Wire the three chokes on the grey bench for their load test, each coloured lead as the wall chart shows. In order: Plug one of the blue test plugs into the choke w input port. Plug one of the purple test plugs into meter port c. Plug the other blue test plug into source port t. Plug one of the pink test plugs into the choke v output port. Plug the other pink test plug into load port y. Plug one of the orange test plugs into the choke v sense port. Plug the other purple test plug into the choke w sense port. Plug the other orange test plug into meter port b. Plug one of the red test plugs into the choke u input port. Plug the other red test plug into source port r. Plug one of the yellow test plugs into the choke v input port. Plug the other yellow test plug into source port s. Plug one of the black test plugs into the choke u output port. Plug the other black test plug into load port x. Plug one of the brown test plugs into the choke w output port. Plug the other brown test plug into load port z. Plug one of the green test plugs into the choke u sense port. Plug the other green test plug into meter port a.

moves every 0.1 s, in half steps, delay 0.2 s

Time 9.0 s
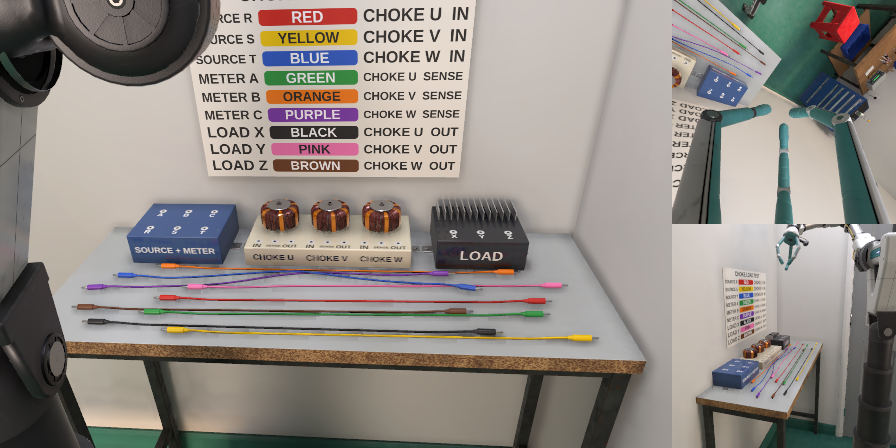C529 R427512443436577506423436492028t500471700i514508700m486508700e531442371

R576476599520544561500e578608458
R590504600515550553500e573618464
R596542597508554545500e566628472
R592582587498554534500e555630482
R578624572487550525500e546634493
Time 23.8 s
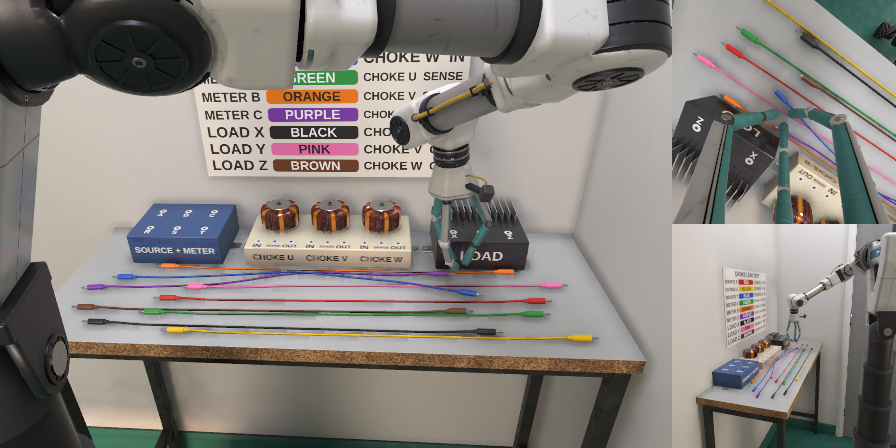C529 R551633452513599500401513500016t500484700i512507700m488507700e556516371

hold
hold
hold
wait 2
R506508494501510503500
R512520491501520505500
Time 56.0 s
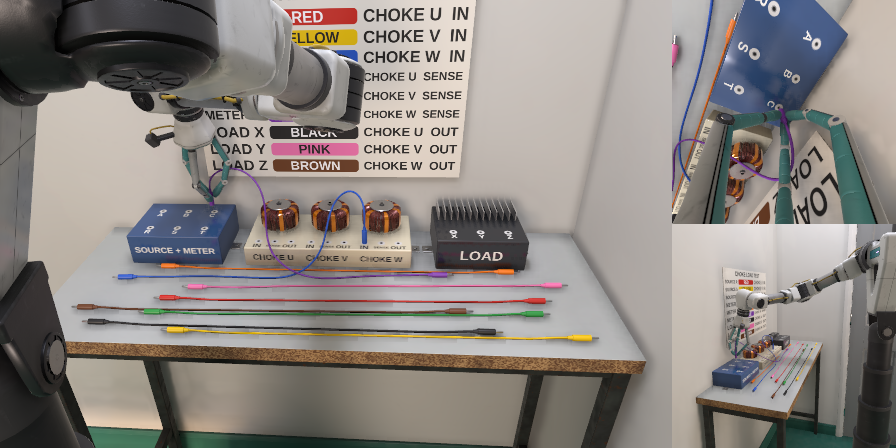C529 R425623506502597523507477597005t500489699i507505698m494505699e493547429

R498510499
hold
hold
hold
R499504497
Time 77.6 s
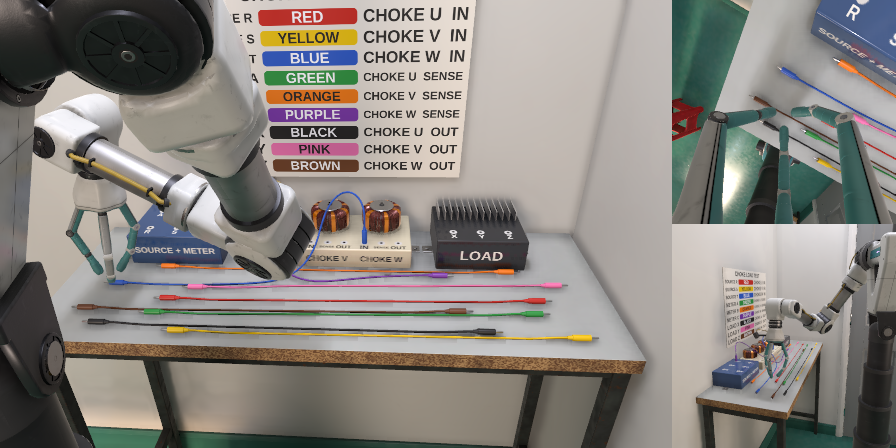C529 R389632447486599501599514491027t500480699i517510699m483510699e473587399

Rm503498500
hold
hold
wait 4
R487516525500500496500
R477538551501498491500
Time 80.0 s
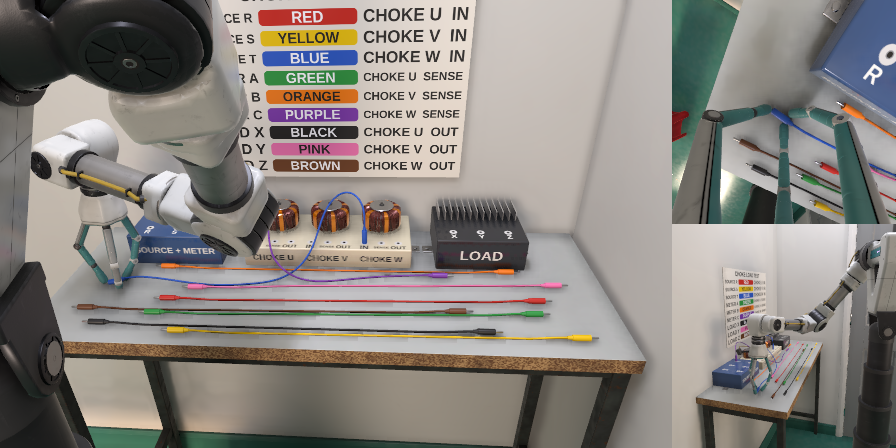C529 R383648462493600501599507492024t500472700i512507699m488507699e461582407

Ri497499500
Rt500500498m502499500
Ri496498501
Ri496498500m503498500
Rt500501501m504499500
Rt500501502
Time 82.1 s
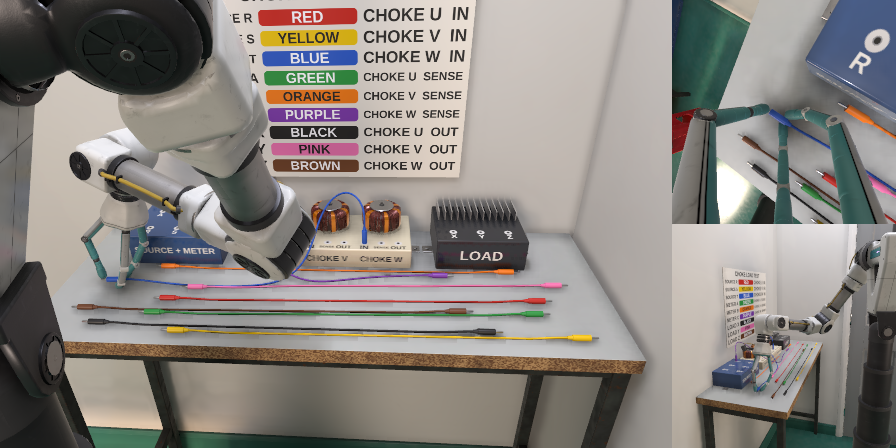C529 R384647463467595503594533492023t500468697i508503700m489504701e475587399

R501498498m501501499
hold
Rm500499500
hold
hold
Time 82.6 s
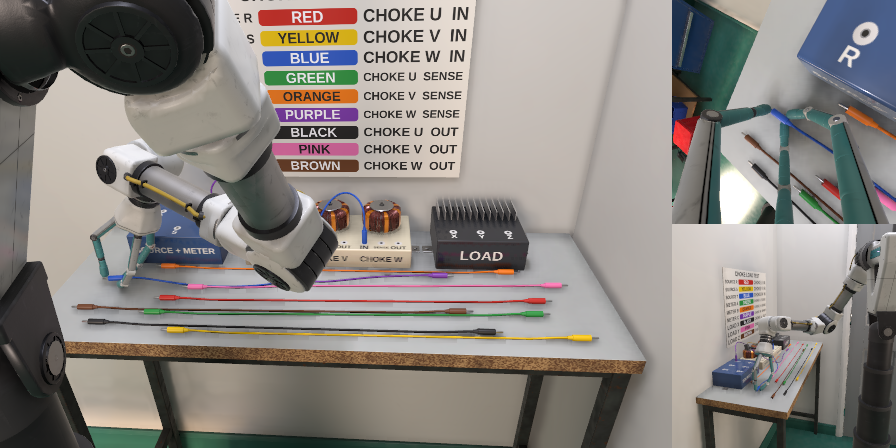C529 R384647463455589504589545493021t500471700i510505700m491506699e481588395

R502498497501500510500
R505500496502500524500
R509502496503500534500
R510500499503500534500
R507500500502500532500
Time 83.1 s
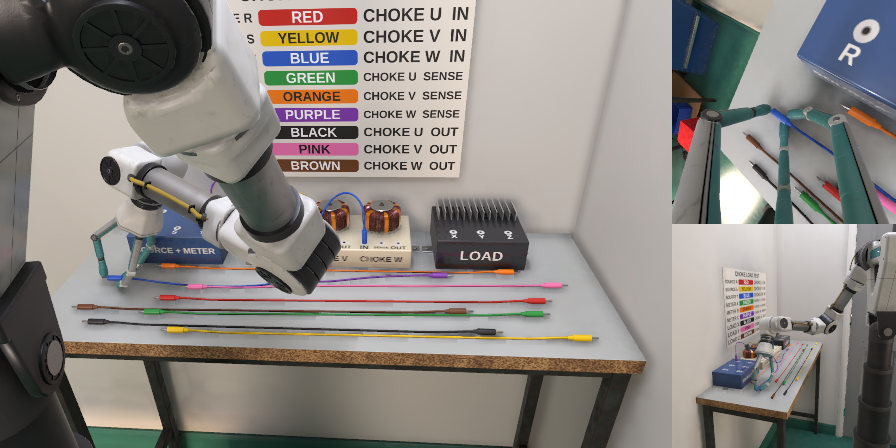C529 R384647462450587504586550493021t500471700i510505700m491505699e483589393

R505500499502500532500
R504502498502500532500
R507500497503500530500
R505500499503500523500
hold
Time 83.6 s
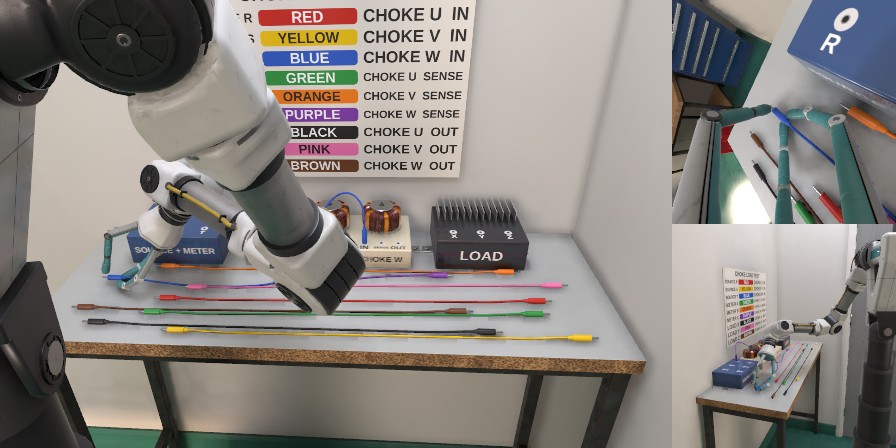C529 R384647462429570505570571494021t500471700i510505700m491505699e491591384

hold
hold
R498498496
hold
hold
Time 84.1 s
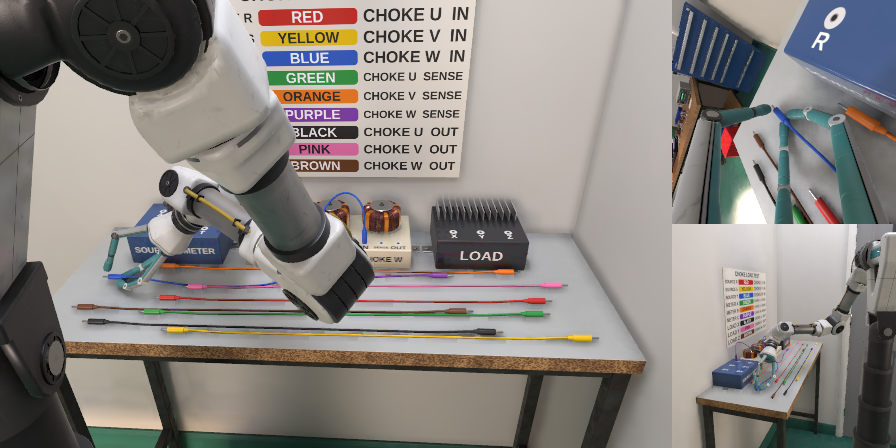C529 R385647463424564506564577495021t500471700i510505700m491505699e492591383

Rt500509500i498499500m502499500
Rt500512500
Rt500512500
Rt500508500i497499499m502499500
Ri496499499m503499500
Rt500504500i495498499m504498500
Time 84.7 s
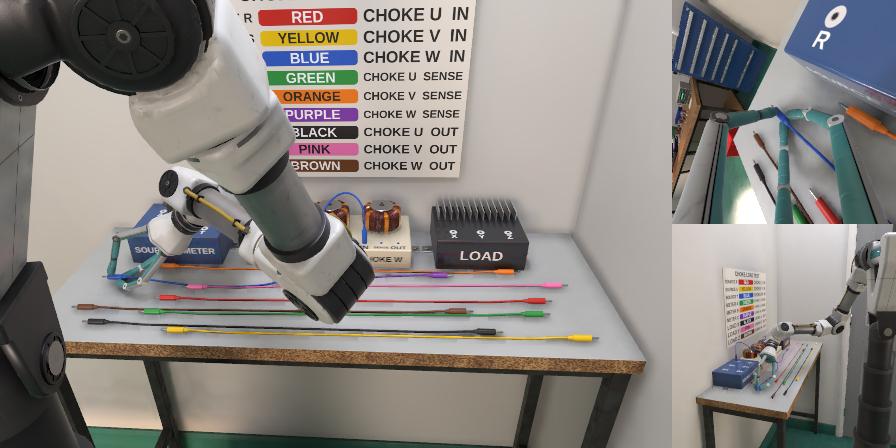C529 R385647462424564506564577495012t500483700i509505700m491505700e492591382

Rt500505499i494498498m505497499
Rt500506498i494497498m506497498
Rt500506498m506497497
Rt500506497i494496497m507496495
hold
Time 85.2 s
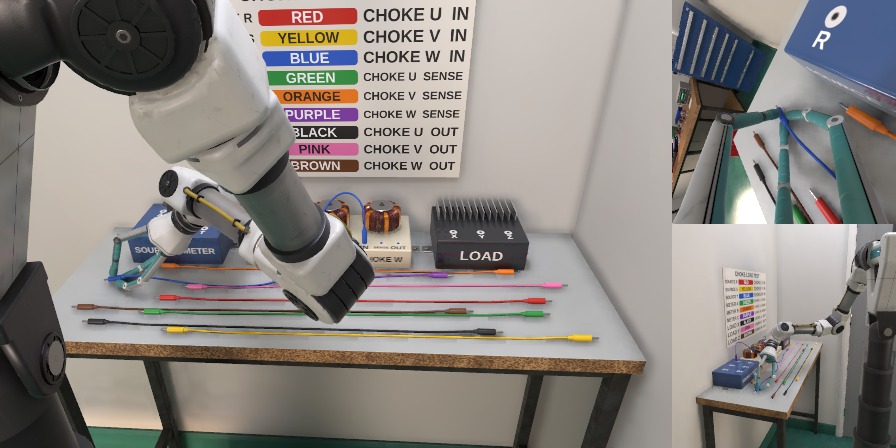C529 R385647462424564506564577495008t500487700i508505700m492505701e492591383

hold
hold
R499484497t500498501i500499500m498500501
R498468499t500503499i494496498m504497499
R502452501500496496500t500508497i488493495m511494496
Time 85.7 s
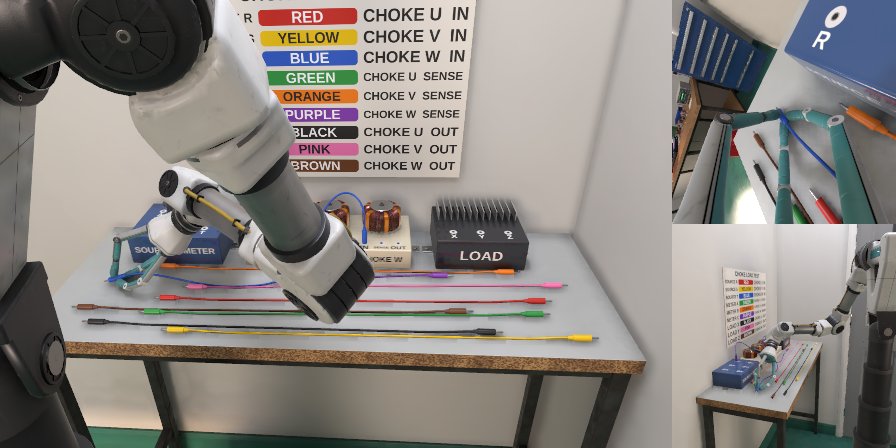C529 R385647462424564506564577495008t500488699i508505699m492505698e492591383

R505444503499490490500t500513495i485491493m516492493
R509440508500480484500
R512440512501472479500t500511497
R513440513501466475500t500510497m514491494
R515440514503464472500
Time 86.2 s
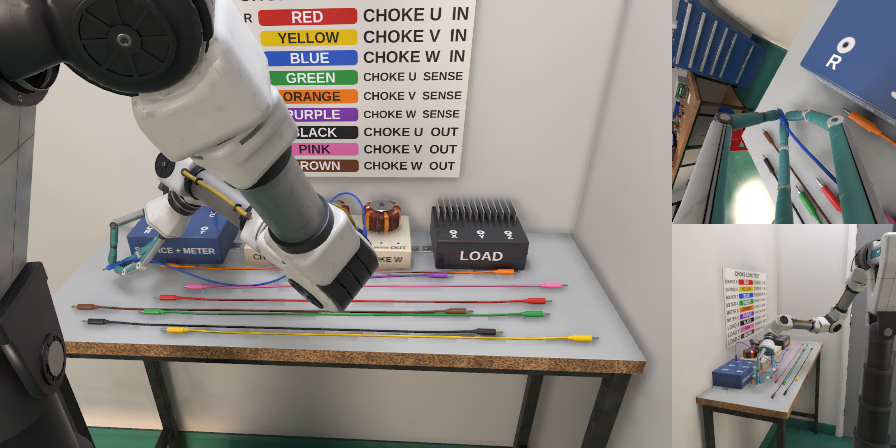C529 R386636463428569501569572500006t500488698i506505699m493505699e494587391

R516442512506462471500
R518442513507462472500
R521446512507462472500
R524452514509464473500
R529456517511464474500
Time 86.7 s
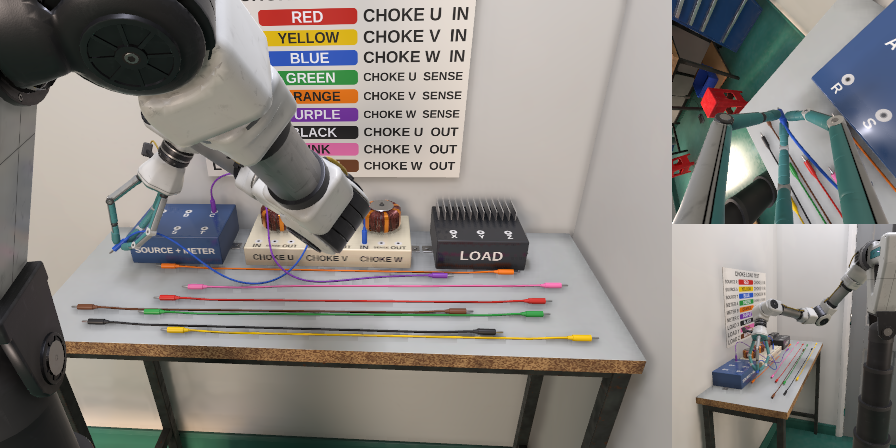C529 R391626465443581487579558520006t500488698i506504699m493504699e491578405

R533460519513464475500e490444557
R535464519514462473500
R537466520515462474500
R538466518517462475500
R538466518518464478500i488491495
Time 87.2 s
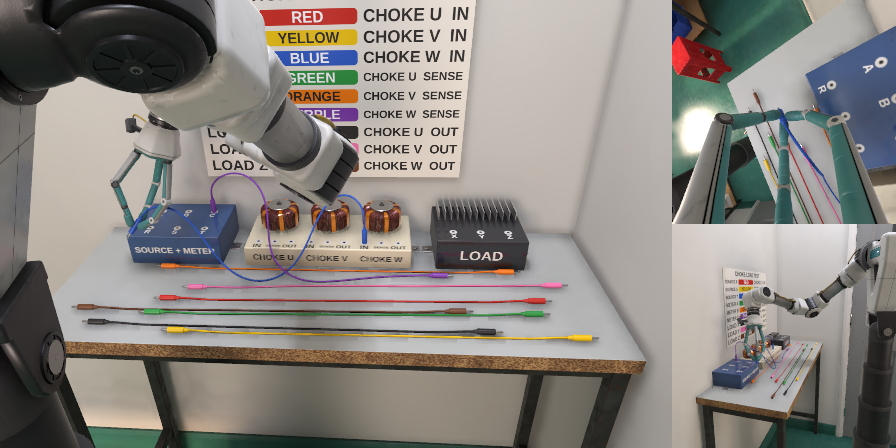C529 R400617469467593482578538550006t500488698i506504699m493504699e488564420

R539468516518464478500
R537468515519464479500
R537466515521464480500e525450524
R540468515523464481500e535444523
R542468516525464482500
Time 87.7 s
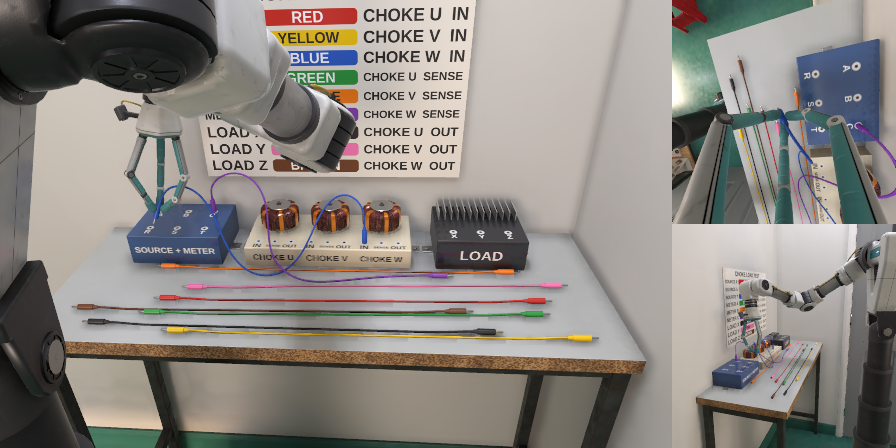C529 R409612474486598488567519572006t500488698i507504699m493504699e488558424

R541470513524462484500
R536474514524462487500
R533482515524464487500
R525500517526464488500
R517516519527464490500
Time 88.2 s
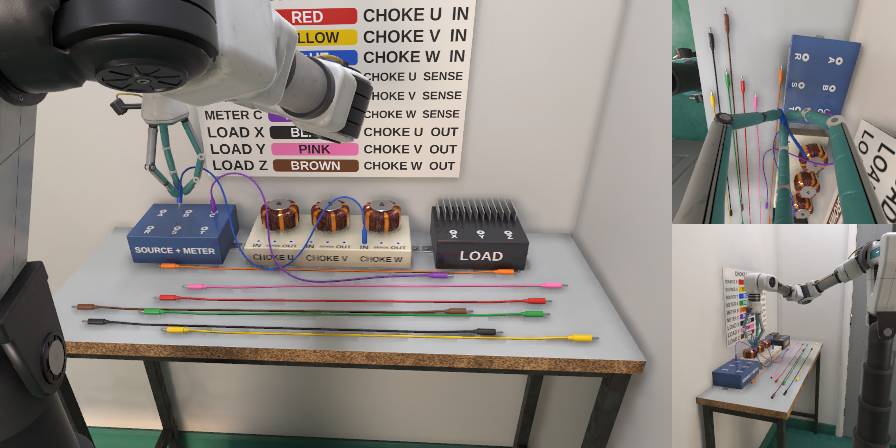C529 R420605479500600506542495590006t500488698i507504699m493504699e497548427

R509532520527464493500
R505542519527464493500
R501548517524470495500
R499550513520476498500e518528474
R499548509513484498500
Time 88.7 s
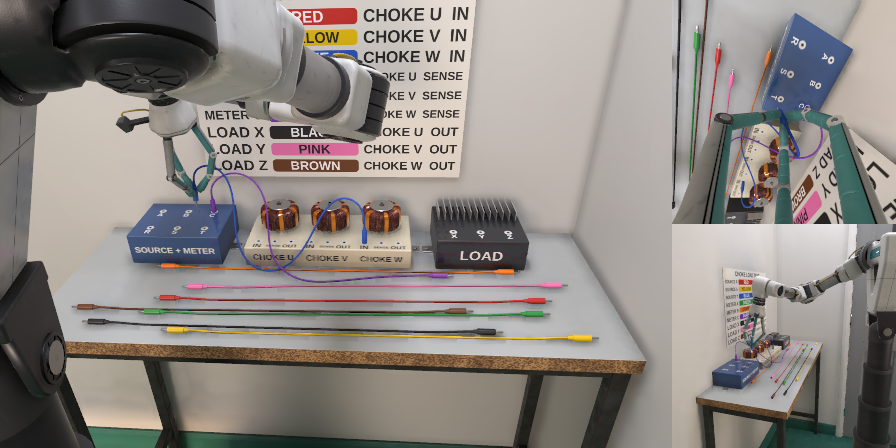C529 R424610485503596526516474595006t500488698i506504699m493504699e502550424

R499542502507490500500
R498526499
hold
hold
hold
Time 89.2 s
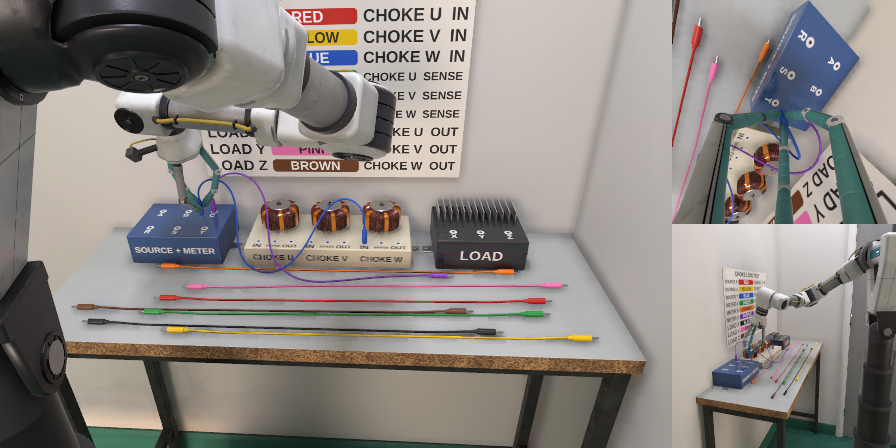C529 R424619488501594533506467594006t500488698i506504699m493504699e503554420

R498504499t500513495i485490493m516490492
R497510501495500501500t500514495i483489492m518489491
R497514501t500515495i482489492m519488491
R497512501492500502500
R498512499
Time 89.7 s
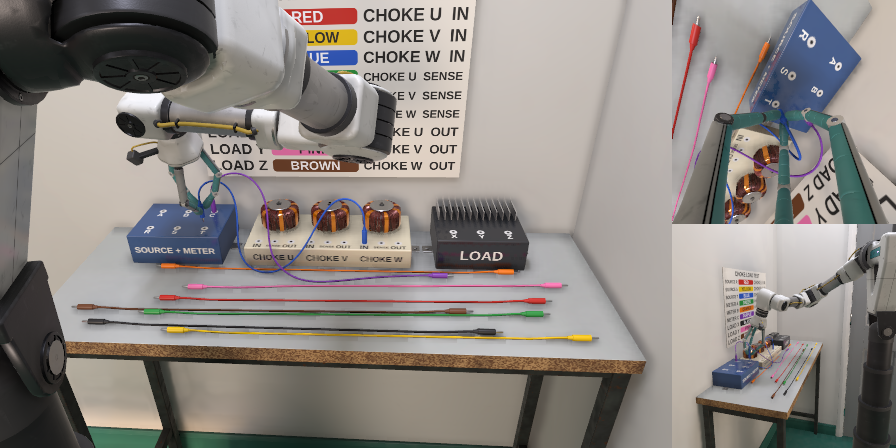C529 R424621488501595533507467594006t500488698i506504699m493504698e503555420

R498508499
R500508500
R500508500
R501508498
R499508497
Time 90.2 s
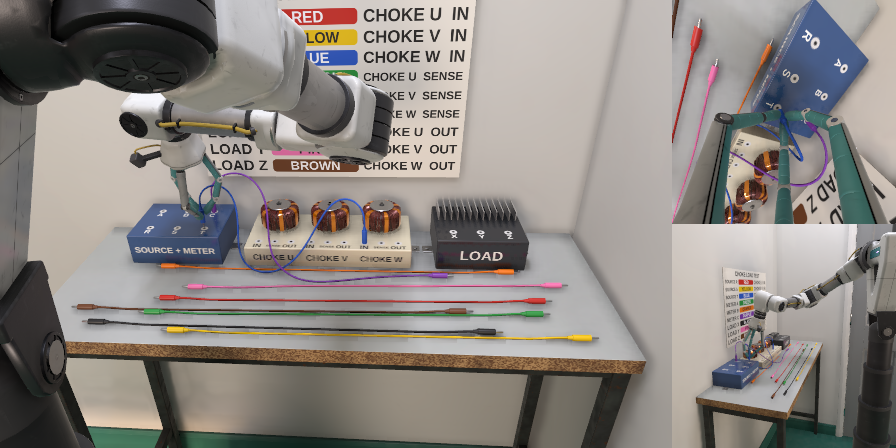C529 R424624488500596529507471595005t500488698i506504699m493504698e502555420

R499506497
hold
R498504499
hold
hold
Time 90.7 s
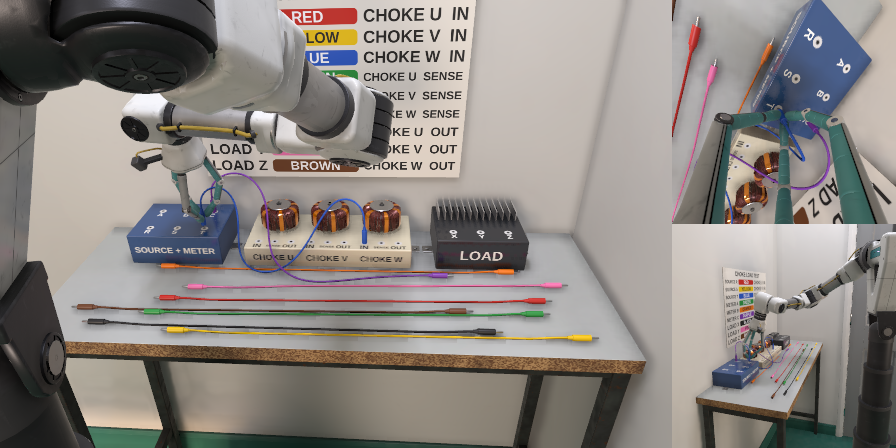C529 R424625488500596529507471595005t500488698i506504699m493504698e502556420

R499508497t500515494i482488491m519487490
R500512496i482487491m520486490
R500516496
R500516496
R499520495
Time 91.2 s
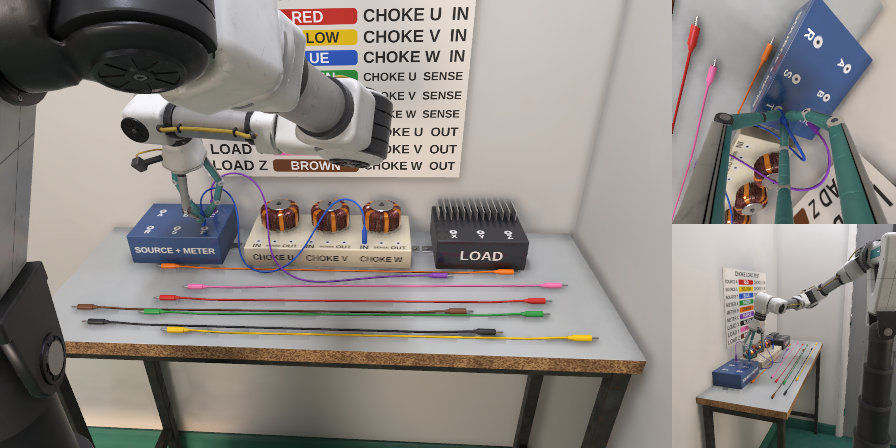C529 R424626488500596529507471595005t500489698i506504699m493504698e502556420

R499524495
R500526493
R501528494
R500522496
hold
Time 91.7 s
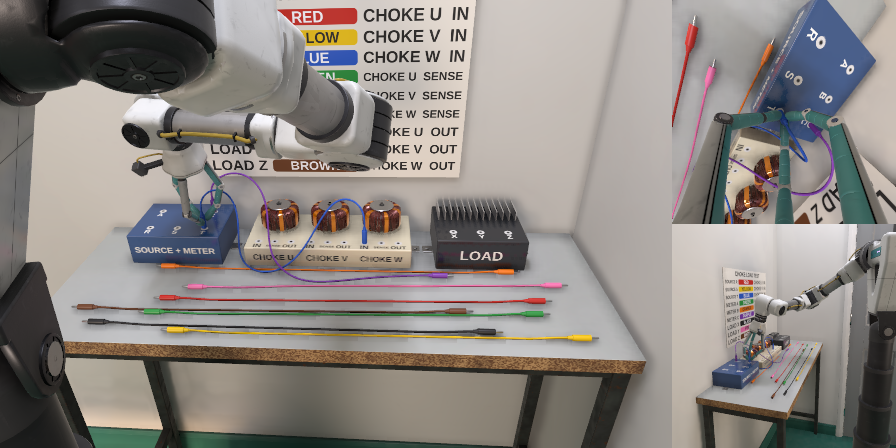C529 R424628488499595530507470595005t500489697i506505699m494505698e502557419

Rt500513496i482485491m519484490
Rt500514496i480486490m519487491
hold
Rt500510497i485489493m514490494
R500512496t500503499i495495498m505496498
R502506497t500499500i501499500m499499500
R502500497t500498500i502499500m499499500
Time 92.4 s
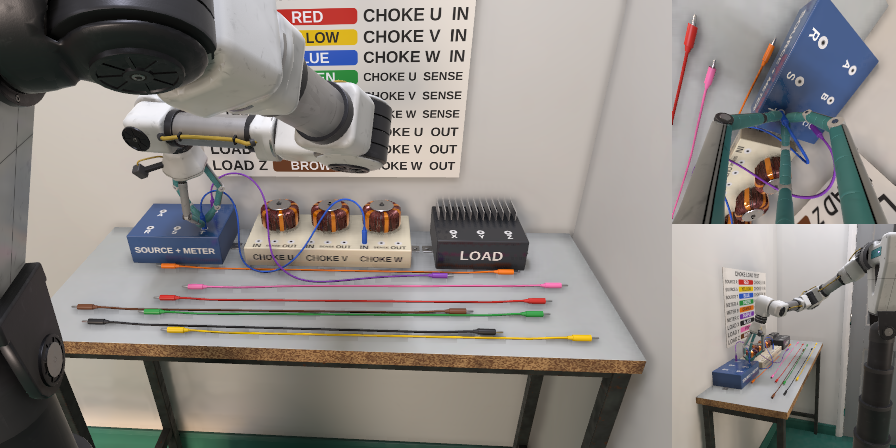C529 R424629488499595530507470595006t500490697i505507699m494507698e502557419

R502492497t500497500i502499500m498499500
R500474496t500497500i502500500m498500500
R499458495500502500500t500496501i503501500m496502500e508480510
R496446491498508499500t500498500i503501499m497502500
R497442486496516500500t500501500i502500499
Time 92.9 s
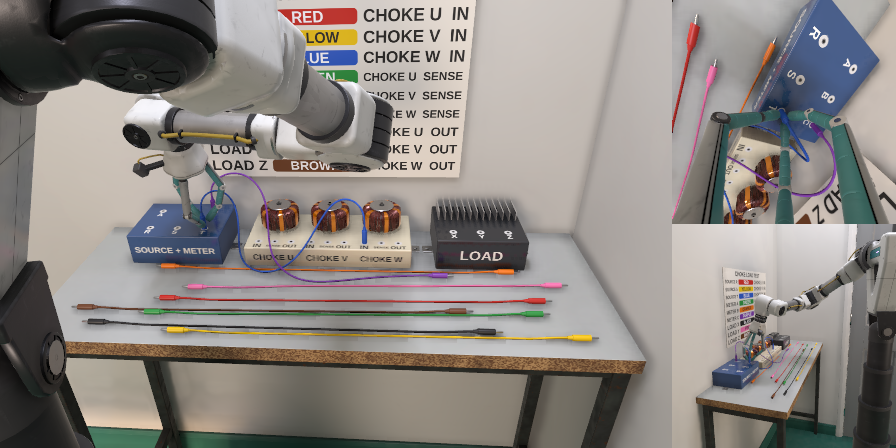C529 R424627488500596529507471595012t500486697i509508700m491507699e502557419

R493444480493524500500t500500501i505501500m496501500
R495450474490532501500t500498502i505501501m496501501
R494454471490538501500t500496502m496501501
R496458467489542503500
R495466465489542503500i501500500
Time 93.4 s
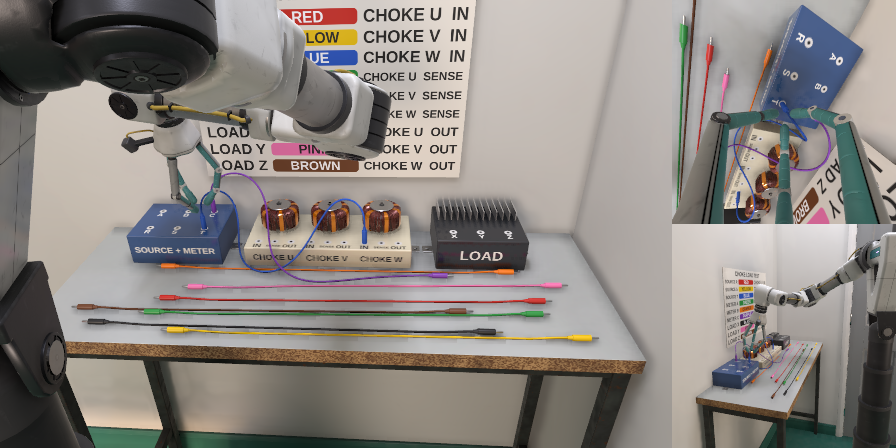C529 R424616484503597525522475594021t500484699i515510699m486509699e501554422

R497478461488542505500t500499500m499500500
R501492459488542505500e499508495
R507502457490542506500e510500494
R509510454490542506500e519492495
R510512452490542506500e522498490
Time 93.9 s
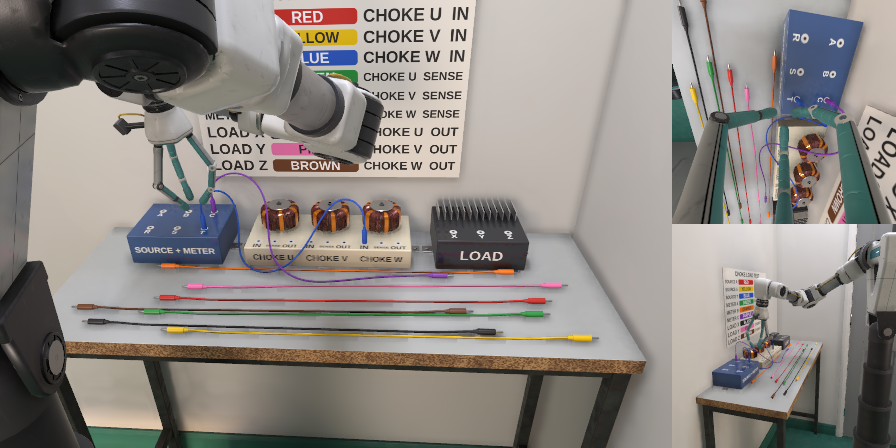C529 R424611475506599515552484584025t500481699i516510699m484510699e498555422

R510514452490542506500
R508516451490542508500e516532470
R510516452492542509500
R510516452492544509500
R510516455492544509500
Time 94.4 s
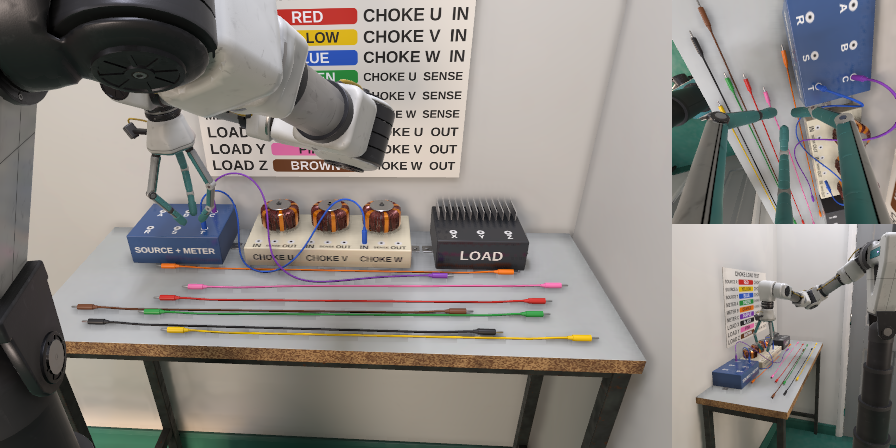C529 R426614465504600506577493564025t500481699i516510699m484510699e502557419

R509518457492542509500
R508524463494542510500
R508530470496542511500
R508538479497542510500
R507544488497542510500
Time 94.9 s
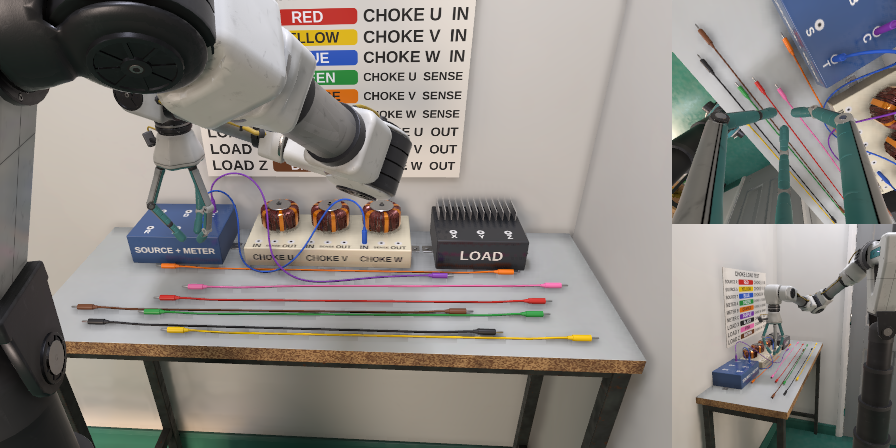C529 R428619456497600500593503536025t500481699i516510699m484510699e507564411

R504546493497542510500
R503546495498540511500
R503540495498534511500
R505532496499528509500
R502520497501518505500
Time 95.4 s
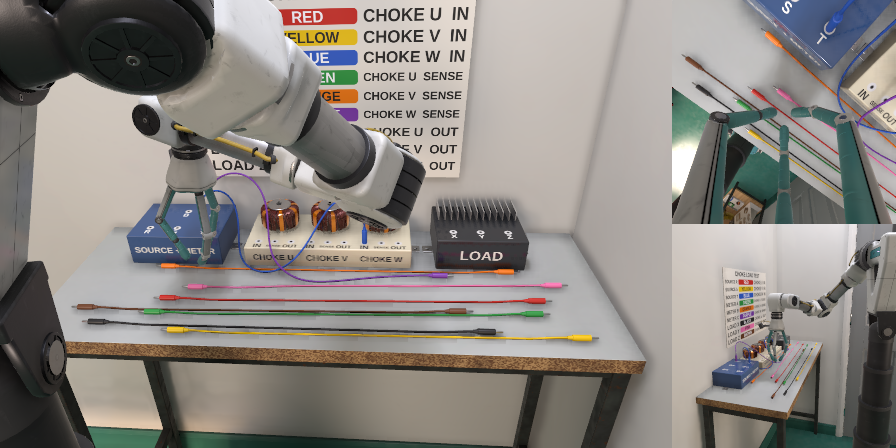C529 R429629454489599499599511505025t500481699i516510699m484510699e510570402

hold
hold
hold
hold
Rt500490500i497498500m503498500
hold
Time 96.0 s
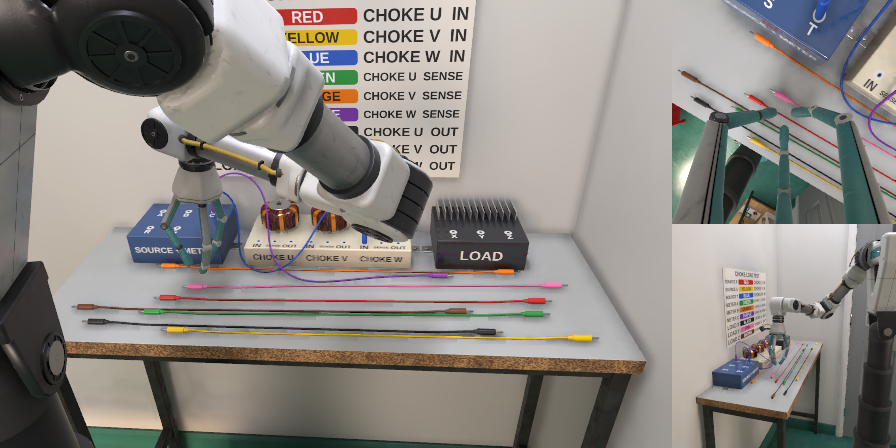C529 R429633453486599501599514494025t500481699i516510699m484510699e512572398

Ri498498500
hold
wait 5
R487522506499500495500
R477546514499500490500e463510520
R470564519498498487500
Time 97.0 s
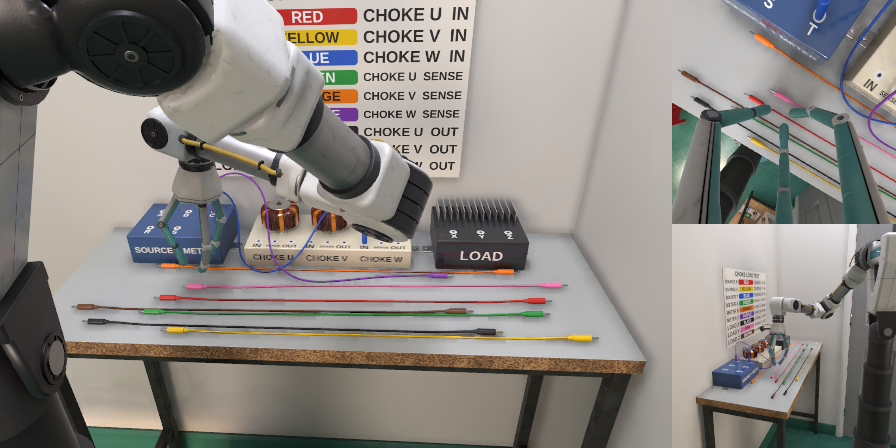C529 R429633454486599501599514495027t500471699i513508699m487508699e512572398

R473566519500498488500
R482554510
R491536504503500495500
R498522499
R498512499
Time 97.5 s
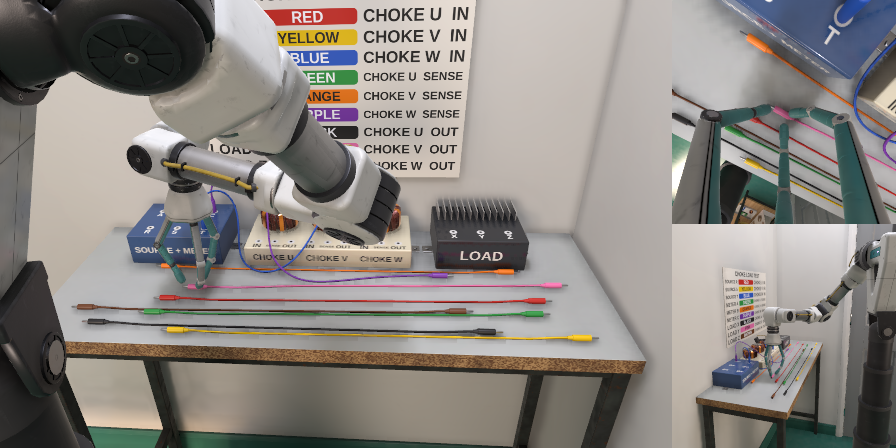C529 R425646457494600500600506495027t500471699i513508699m487508699e502576401

R499506497500500500500
hold
Rt500500501
R499500497
Rt500501501
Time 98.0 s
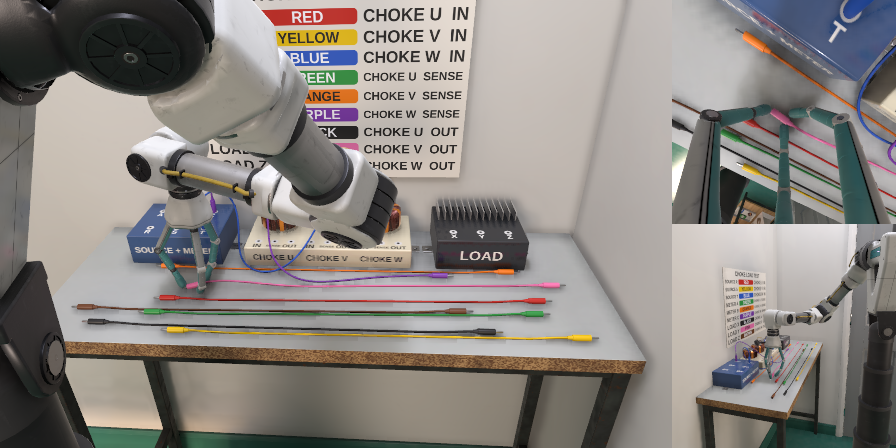C529 R425648458494600500600506495027t500471699i513508699m487508699e502576401

Ri496498500m504498500
Rt500501500
R499502497t500501499m503498500
Rt500500499
Rt500500499m502498500
Rm503498500
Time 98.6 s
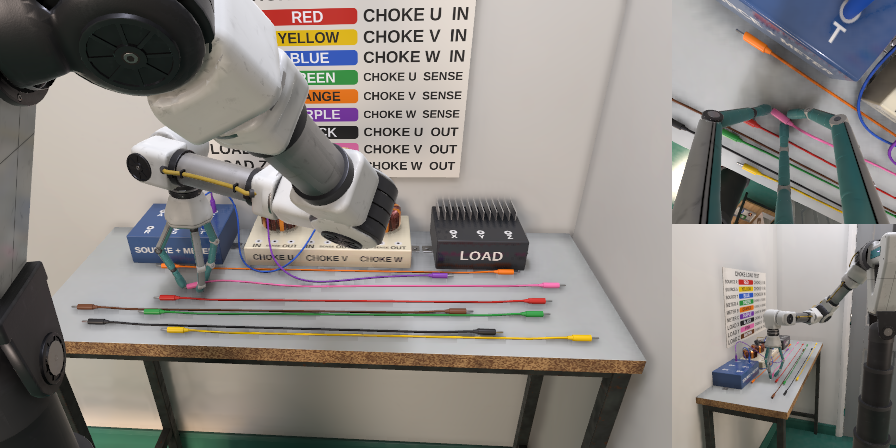C529 R425648458494600500600506495022t500471699i510506700m490506700e502576401

hold
Rm503499499
Rt500501501i498499500
Rt500501502i497499500m502500498
Ri496498499
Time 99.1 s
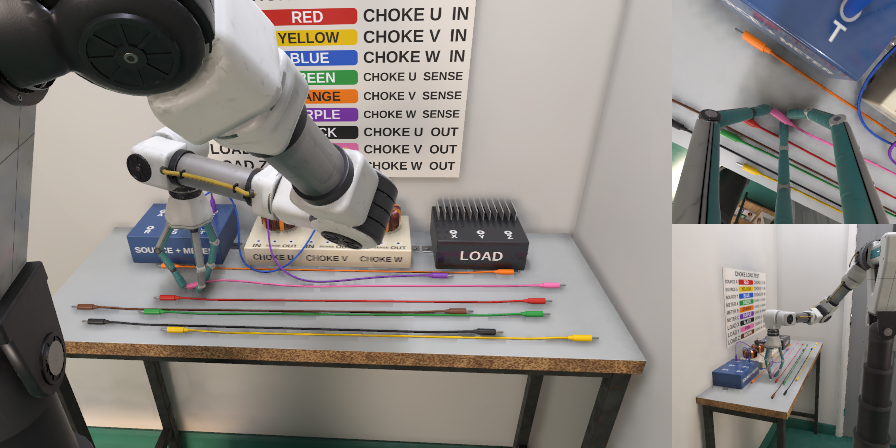C529 R425648457494600500600506495022t500471699i510506700m491505700e502576401

Rt500501502i495498499m501500498
Rt500501501i495498498
hold
hold
R502502497500500504500
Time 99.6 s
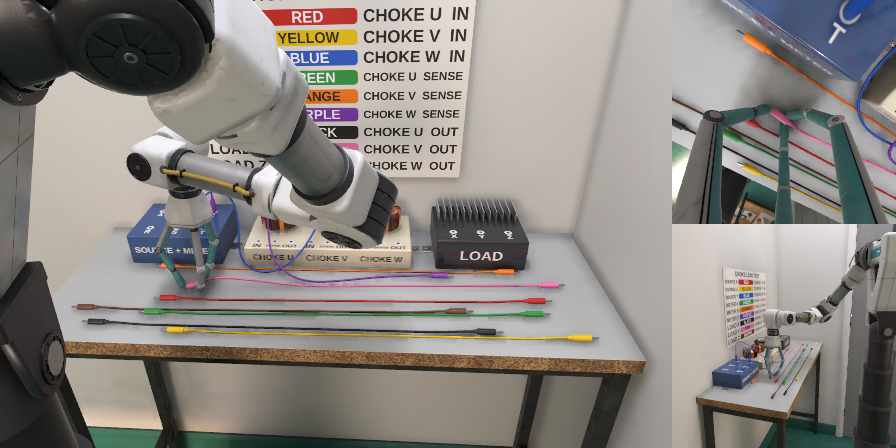C529 R425648458493600501600507495021t500471701i508505700m490505698e502576401

R505502496501500514500
R508502495500500523500
R509500496501500526500t500500498i502501501m501500502
R508496498501500529500t500499496i504501501m501500503
R505496499501500529500t500496496i506502501m502500503
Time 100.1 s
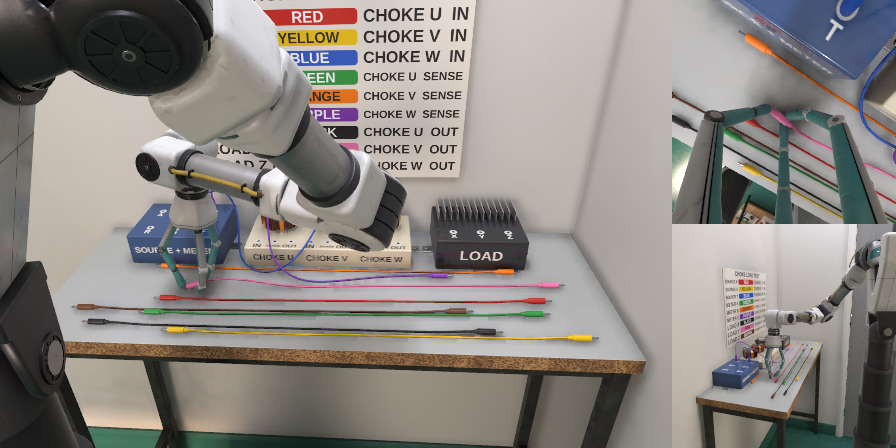C529 R425648457486599501599514495020t500471701i508505699m490505698e505576398

R505498499503500530500t500499498
R505500499503500530500t500501501i499500500e547488468
R507500497501500529500t500502502m499501499
Rm498502498
R501498498501500510500t500501501i496499499m494503498
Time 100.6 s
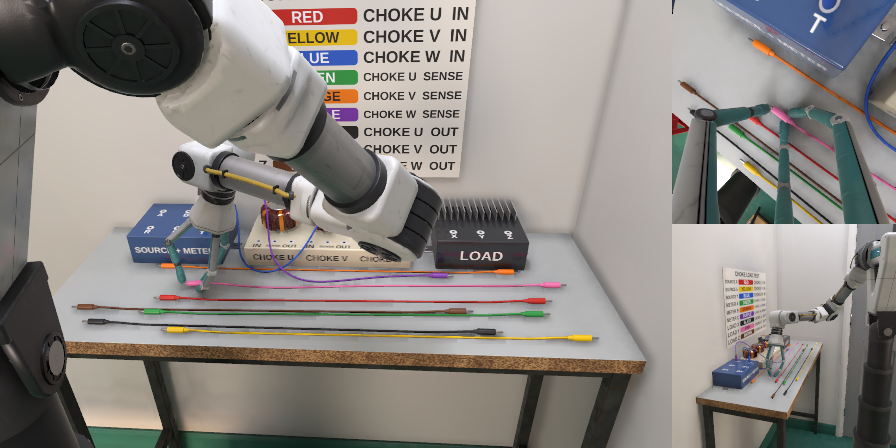C529 R426647457465594502594535496023t500470698i513506700m492505701e515575391

Ri495499498m497502497
Ri497499499m500500499
Ri500499500m503499501
Ri502500501m503498502
R499498497500500507500i502501501m505497502
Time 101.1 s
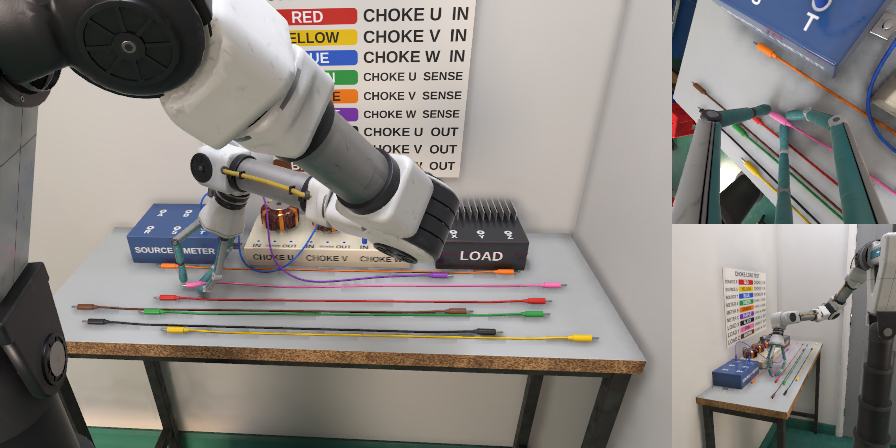C529 R426647457457590502590543496022t500471699i508505699m488507698e519574388

R501498498500500516500m506496501
R504500498500500523500m506497500
R505498499501500526500i498501499m504498498
R507500497501500529500i497500498m501501497
R508500498501500529500i495499498m495504498
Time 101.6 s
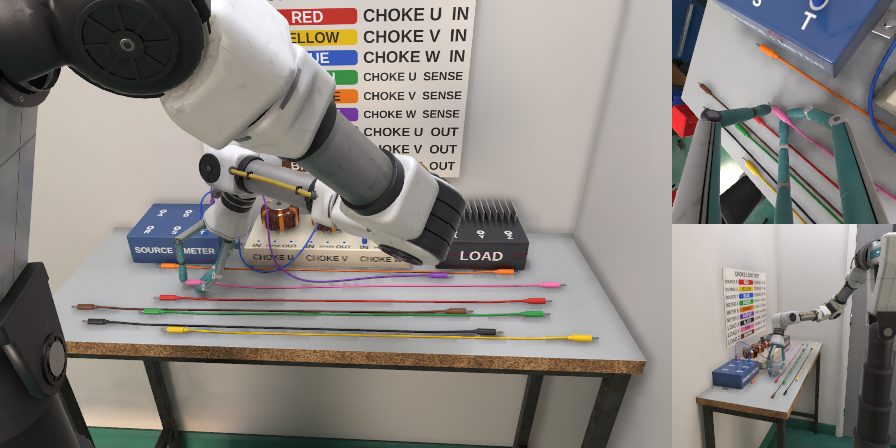C529 R426647457450587502587550496020t500471699i511506700m493503701e521573386

R507500497503500530500m494504499
R505500499501500529500i500499500m496502500
R505500499501500529500i502500501m500500501
R504500500501500529500m501499501
hold
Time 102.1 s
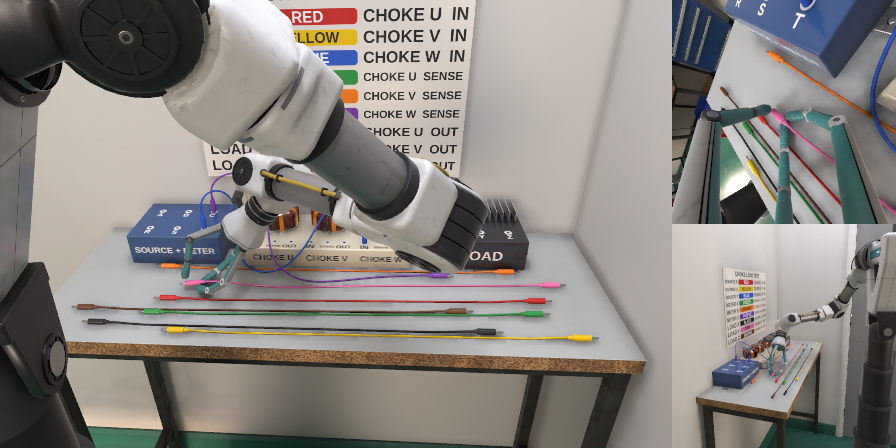C529 R426647457431572503572569497021t500471699i508505699m489507698e525572380

R501498498501502510500
hold
hold
hold
Rt500512500i498499500m502498500
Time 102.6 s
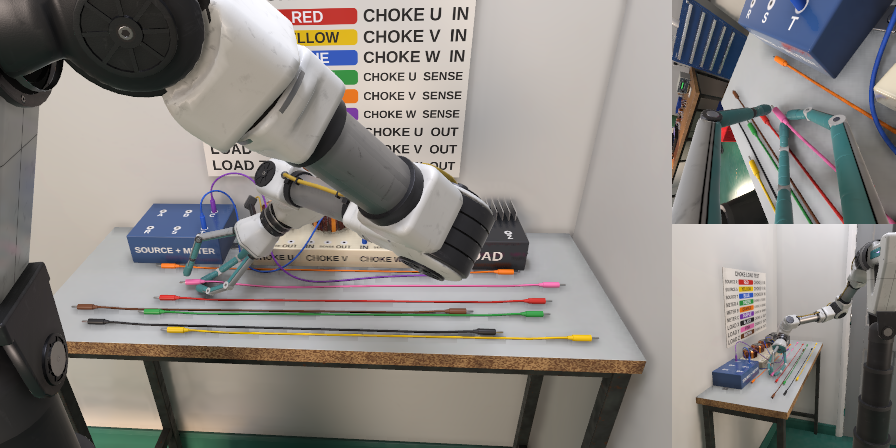C529 R426647457424565504564576497021t500471699i509506699m490506699e526573378

hold
Rt500512500
Rt500506500i499498500m503499500
Ri498498500m504499500
Rt500504499i497497499m505498499
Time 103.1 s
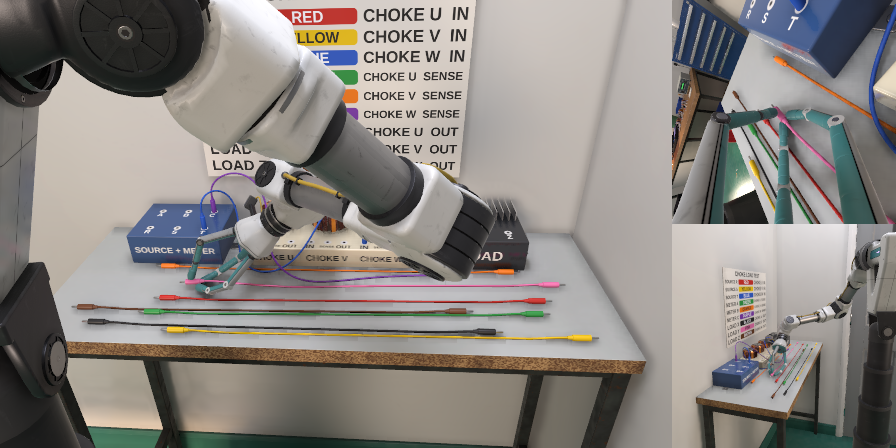C529 R426647457424564504564576497011t500484700i508505700m491505700e526573378

Rt500505499i496497498m505498498
Rt500506499i494496497m505497498
Rt500506499i493496497m505497497
Ri492496496m504496497
hold
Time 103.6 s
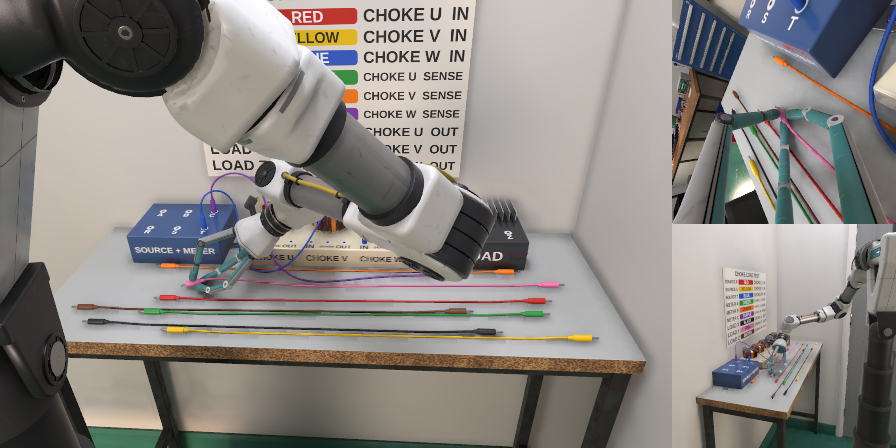C529 R426647457424565504564576497008t500487700i509504700m493505700e526573378

hold
hold
R498484496t500504498i498499499m503499499
R499470497500498500500t500509497i493495497m509495497
R504454500499494497500t500513495i486491494m514492494
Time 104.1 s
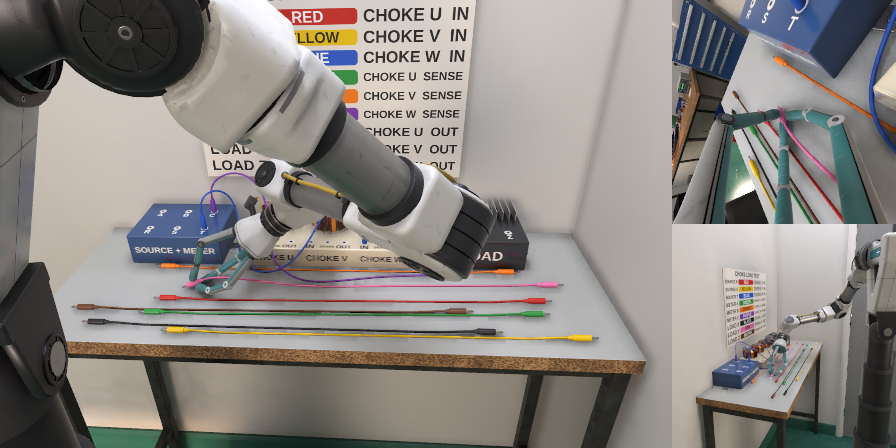C529 R426647457424564504564576497008t500487700i507505699m492504699e526573378

R511442504500488493500t500513495i484490493m515490493
R522436506501482487500
R529432510502474480500t500512496
R538434511502468478500
R541434513503464476500
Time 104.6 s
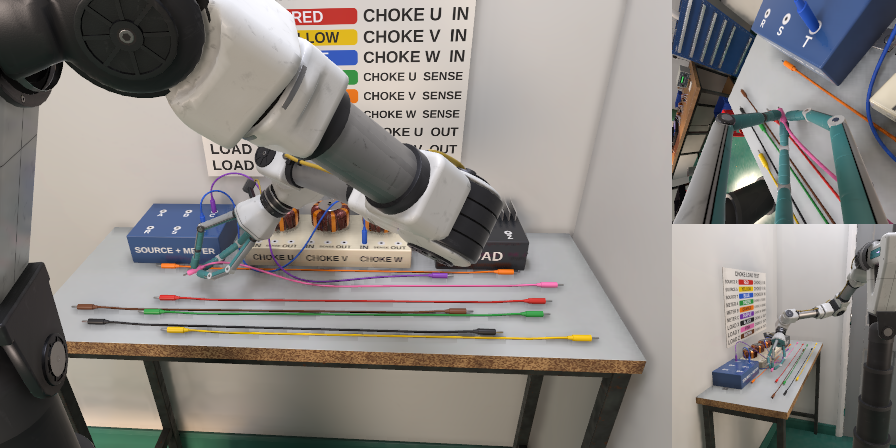C529 R429637458426567500567574500006t500489699i507505699m493505699e529568381

R543438514505464475500
R547440514506464474500
R552448515508464475500
R557458513510462476500
R561468515510462476500
